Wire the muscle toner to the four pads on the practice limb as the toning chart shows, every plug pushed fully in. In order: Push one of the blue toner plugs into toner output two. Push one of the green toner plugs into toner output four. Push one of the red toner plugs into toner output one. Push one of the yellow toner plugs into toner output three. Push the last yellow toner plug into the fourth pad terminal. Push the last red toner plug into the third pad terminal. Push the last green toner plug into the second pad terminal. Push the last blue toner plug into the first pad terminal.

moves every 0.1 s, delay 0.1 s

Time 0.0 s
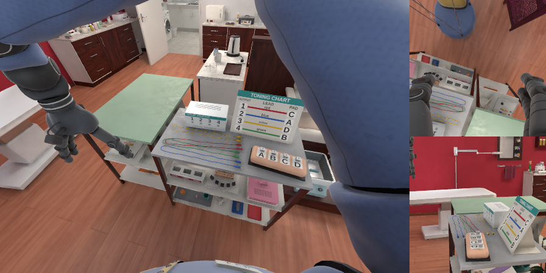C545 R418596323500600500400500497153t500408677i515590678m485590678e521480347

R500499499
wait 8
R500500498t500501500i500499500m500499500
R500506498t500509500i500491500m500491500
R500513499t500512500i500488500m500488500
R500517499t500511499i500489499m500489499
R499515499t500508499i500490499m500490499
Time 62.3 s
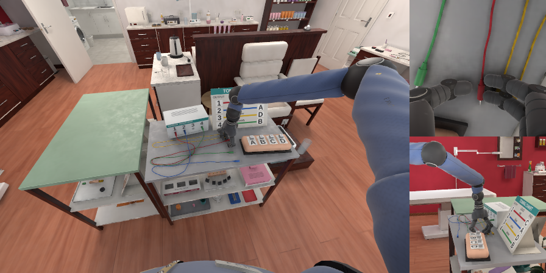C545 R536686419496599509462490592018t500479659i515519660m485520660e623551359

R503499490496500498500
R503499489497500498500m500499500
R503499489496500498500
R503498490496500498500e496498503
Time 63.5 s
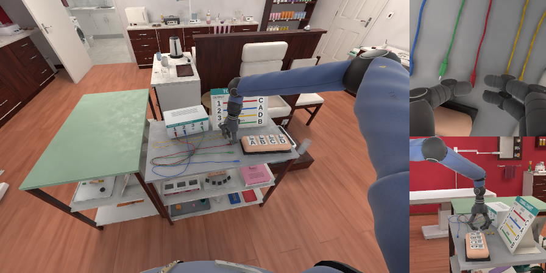C545 R539674420499600500468500595018t500479659i515519660m485519660e619543361

R497479526500507499500
R497482522500505500500
R498488513
R500494504501501500500
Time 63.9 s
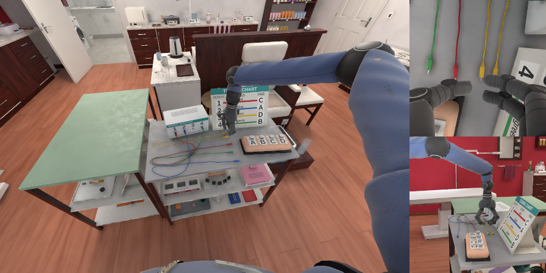C545 R538667430499600499476500597018t500479659i515519660m485519660e614542363

hold
hold
hold
R496508498501500500500
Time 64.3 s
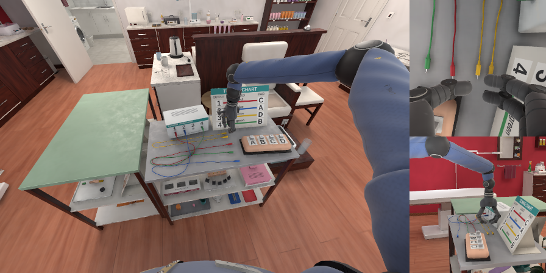C545 R538666431499600500477500597018t500479659i515519660m485519660e615542363

R492517497503501500500
R490527495506502500500
R490532495507502501500
R492531495506501501500
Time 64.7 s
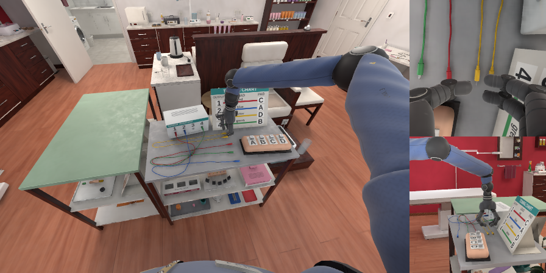C545 R535674430499600504478495597018t500479659i515519660m485519660e615546363

R494525496
R496515498502501500500
R498508499
R500502498
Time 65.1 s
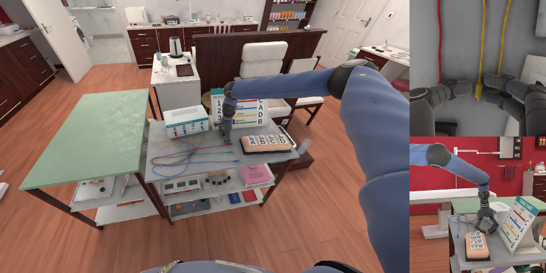C545 R533685429499600510480490597018t500479659i515519660m485519660e615554363

R500500496
R500500496m500501500
hold
R499500499t500499500
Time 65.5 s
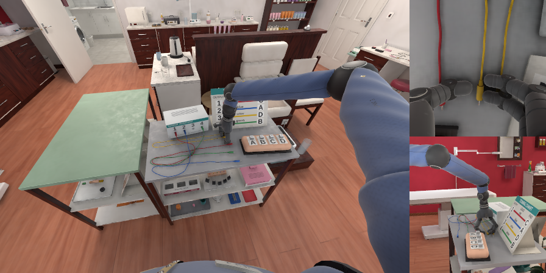C545 R533686428499599510480490597017t500480659i515519660m485519660e615555363

R499500499
hold
hold
R499500500t500504500i500495500m500496500
R499500502
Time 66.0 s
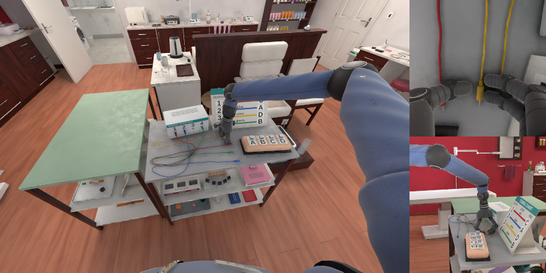C545 R533686428499599510480490597018t500479658i515519660m485520660e615555363

R499500503t500504500i500495500m500496500
R499500503t500503500i500495500m500496501
Rt500503500i500495500m500496501
Rt500503500i500495500m500497501
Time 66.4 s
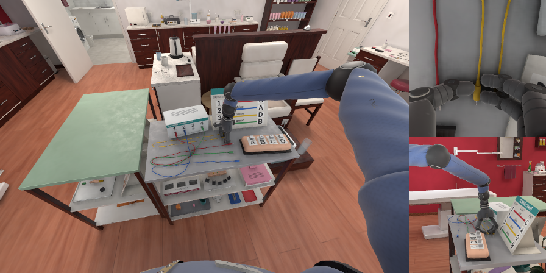C545 R533686430499599511480489597007t500484658i515513660m485513659e615555363

Rt500504500i500495500m500496501
Rt500501499i500498499m500499500
Rt500503498i500497498m500498499
hold
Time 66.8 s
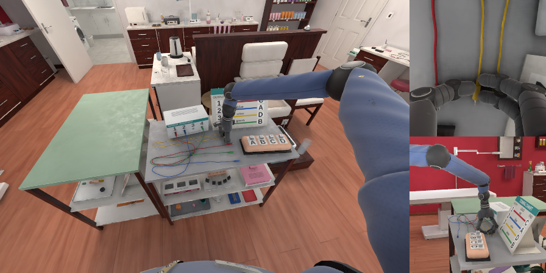C545 R533686430499599511480489597003t500485659i515510661m485512660e615555363

R500496499t500504498i500497498m500497499
R498489498499498500500i500496498
R490477496499493499500
R482467492499485498500t500505497m500496498
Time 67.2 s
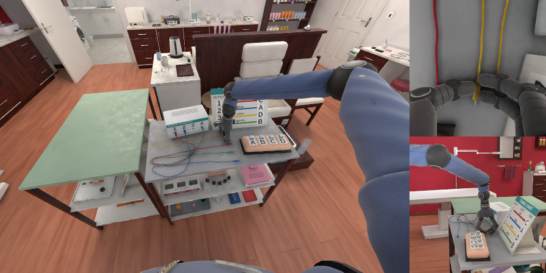C545 R533683429498600510477490597003t500485659i515510660m485512660e614552363

R473468489499473498500e484475506
R468476487498462497500t500506497i500495498m500495498e474475509
R465481487498457496500e469478510
R465484487497457496500t500507496i500494497e469480509
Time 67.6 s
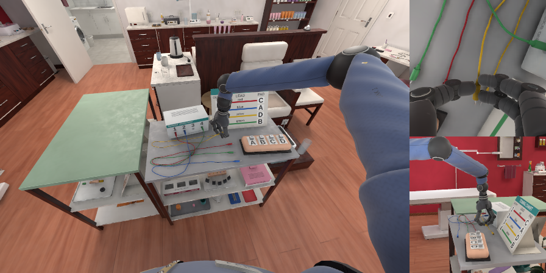C545 R521672425499600508437493577003t500486659i515509660m485512660e605541366

R465486486497457497500t500508496m500494497e466482509
R464489485497457498500e466484508
R463492485497457498500e465485507
R463496485498458498500t500509495i500493496m500492496e462488507
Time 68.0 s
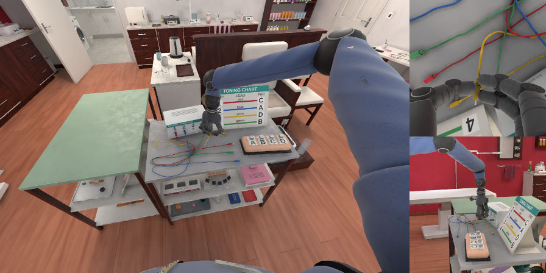C545 R507667419499600503403499524003t500486659i515509660m485512660e591533369

R463500486498458499500e463491506
R465505488497460500500t500510494i500492496e461496506
R473515496498473500500e466507506
R482521504499487500500e476515505
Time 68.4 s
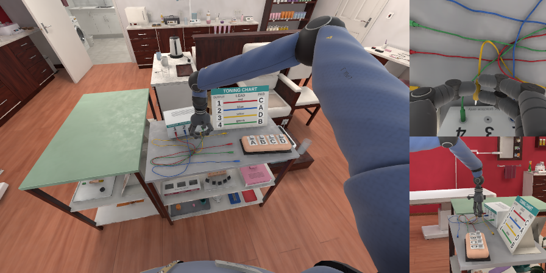C545 R492669414500600499406500465002t500486659i515509660m485512660e576530371

R492516504500495500500
hold
hold
hold
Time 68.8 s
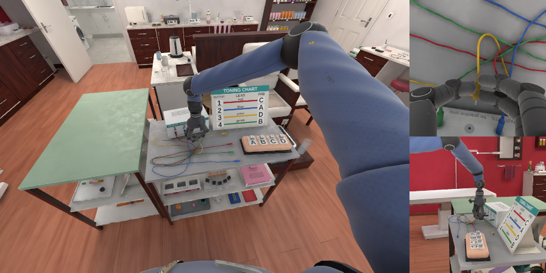C545 R489674415501600499409500458002t500486659i515509660m485512660e573533372

hold
hold
R497499504500502500500
R496499509500504501500
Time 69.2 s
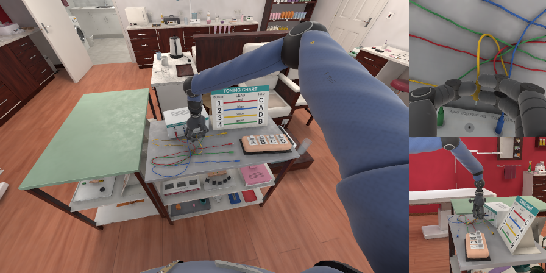C545 R489674415501600499409500459002t500486659i515509660m485512660e572533372

R495499513501505501500
R494499515501505500500
R494499515
R494499513500502500500
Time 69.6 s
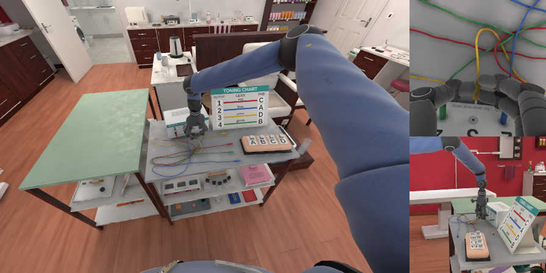C545 R487674422500600499406499465002t500486659i515509660m485512660e569535372

R496499511
R496498509501500500500
R497498507
R497498506
